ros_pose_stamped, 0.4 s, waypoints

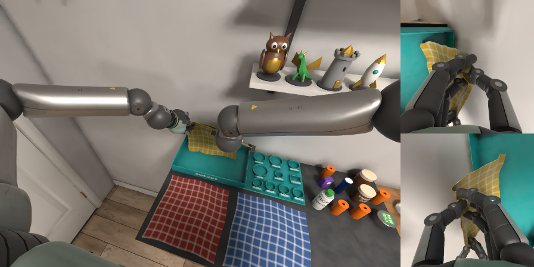R 640 77 156, 72 9 -69, -69 10 -72, 0, tips 0 -9 145, 23 -8 143, 0 7 149, -23 -3 144. L 660 256 162, 73 -10 -68, 69 10 72, 0, tips 0 5 145, 23 6 143, 0 -11 150, -23 3 145. Base. Camera 134 28 650, 69 22 -69, 31 -95 0
right_pose: {position: {x: 0.6396, y: 0.0773, z: 0.1562}, orientation: {x: -0.630, y: 0.668, z: -0.233, w: 0.320}}
right_gripper: {position: 0.0000}
right_thumb: {thumb_x: 0.0000, thumb_y: -0.0090, thumb_z: 0.1445}
right_index: {index_x: 0.0230, index_y: -0.0080, index_z: 0.1426}
right_middle: {middle_x: 0.0000, middle_y: 0.0073, middle_z: 0.1488}
right_ring: {ring_x: -0.0230, ring_y: -0.0034, ring_z: 0.1443}
left_pose: {position: {x: 0.6602, y: 0.2559, z: 0.1622}, orientation: {x: 0.630, y: 0.667, z: 0.234, w: 0.323}}
left_gripper: {position: 0.0000}
left_thumb: {thumb_x: 0.0000, thumb_y: 0.0049, thumb_z: 0.1447}
left_index: {index_x: 0.0230, index_y: 0.0060, index_z: 0.1431}
left_middle: {middle_x: 0.0000, middle_y: -0.0107, middle_z: 0.1496}
left_ring: {ring_x: -0.0230, ring_y: 0.0025, ring_z: 0.1449}
base: {forward: 0.0000, left: 0.0000, turn_left: 0.000}

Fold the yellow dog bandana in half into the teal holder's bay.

right_pose: {position: {x: 0.6535, y: 0.0743, z: 0.1406}, orientation: {x: -0.633, y: 0.670, z: -0.231, w: 0.313}}
right_thumb: {thumb_x: 0.0000, thumb_y: 0.0063, thumb_z: 0.1365}
right_index: {index_x: 0.0230, index_y: -0.0084, index_z: 0.1424}
right_middle: {middle_x: 0.0000, middle_y: -0.0079, middle_z: 0.1424}
right_ring: {ring_x: -0.0230, ring_y: -0.0070, ring_z: 0.1423}
left_pose: {position: {x: 0.6765, y: 0.2541, z: 0.1482}, orientation: {x: 0.632, y: 0.668, z: 0.231, w: 0.318}}
left_thumb: {thumb_x: 0.0000, thumb_y: -0.0111, thumb_z: 0.1362}
left_index: {index_x: 0.0230, index_y: 0.0059, index_z: 0.1430}
left_middle: {middle_x: 0.0000, middle_y: 0.0069, middle_z: 0.1424}
left_ring: {ring_x: -0.0230, ring_y: 0.0052, ring_z: 0.1429}
